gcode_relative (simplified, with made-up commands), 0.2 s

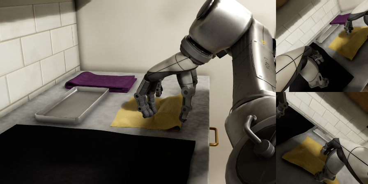R 521 -221 63, 16 0 -99, 99 2 16, 72, tips 11 7 134, 25 95 135, 7 95 136, -11 95 131. L 505 8 101, 0 0 -100, -97 25 0, 59, tips 12 -13 134, 25 -88 136, 7 -89 135, -11 -90 131. Base. Camera 414 616 354, 24 -92 -32, -97 -24 -2

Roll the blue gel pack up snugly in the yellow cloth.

T1 G91 G1 X-0.9 Y-0.6 Z-11.0 A0.2 B-1.1 C0.0 S71.7
T2 G91 G1 X0.0 Y0.0 Z0.0 A0.0 B0.0 C0.0 S59.5
